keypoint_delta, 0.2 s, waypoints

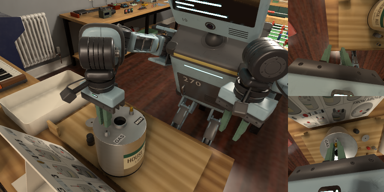R -93 380 373, 0 100 0, -83 0 56, 10. L 249 356 330, 0 100 0, -63 0 77, 30. Base. Camera 1432, 3 61 80, 100 -5 0

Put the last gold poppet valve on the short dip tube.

R500511501493500505510500494 L500500500 B499500500
